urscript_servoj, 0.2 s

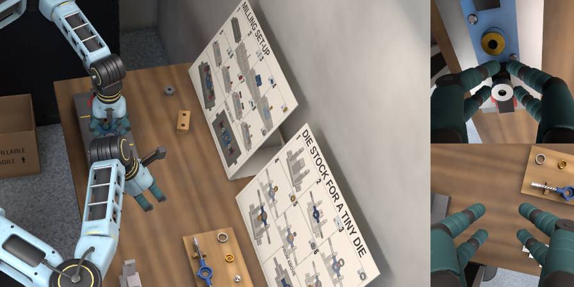R joints 82 54 -80 127 -114 83 -30, 463 -139 1036, 42 10 -90, 24 -97 1, 38, tips 19 -27 131, 19 27 131, -19 27 131, -19 -27 131. L joints 91 45 -103 113 -94 79 59, 422 143 944, 0 0 -100, 99 -16 0, 6, tips 19 12 130, 19 -10 129, -19 -21 131, -19 21 131. Torso joints 742. Base. Camera 224 -1083 2387, 24 60 -76, 96 -28 8
servoj([1.4274, 0.9427, -1.4006, 2.2250, -1.9889, 1.4418, -0.5294]) # right
rq_move(169) # right
set_thumb([0.019, -0.027, 0.131]) # right
set_index([0.019, 0.027, 0.131]) # right
set_middle([-0.019, 0.027, 0.131]) # right
set_ring([-0.019, -0.027, 0.131]) # right
servoj([1.5915, 0.7808, -1.7983, 1.9708, -1.6394, 1.3703, 1.0342]) # left
rq_move(241) # left
set_thumb([0.019, 0.012, 0.130]) # left
set_index([0.019, -0.010, 0.129]) # left
set_middle([-0.019, -0.021, 0.131]) # left
set_ring([-0.019, 0.021, 0.131]) # left
set_torso([0.742])
set_base([0.000, 0.000, 0.0000])

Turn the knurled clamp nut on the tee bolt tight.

servoj([1.4266, 0.9421, -1.4014, 2.2245, -1.9903, 1.4409, -0.5291]) # right
rq_move(168) # right
set_thumb([0.019, -0.027, 0.130]) # right
servoj([1.5996, 0.7675, -1.8076, 1.9508, -1.6350, 1.3634, 0.7734]) # left
rq_move(255) # left
set_thumb([0.019, -0.011, 0.116]) # left
set_index([0.019, 0.020, 0.107]) # left
set_middle([-0.019, 0.015, 0.110]) # left
set_ring([-0.019, -0.014, 0.110]) # left
set_base([0.000, 0.000, 0.0001])
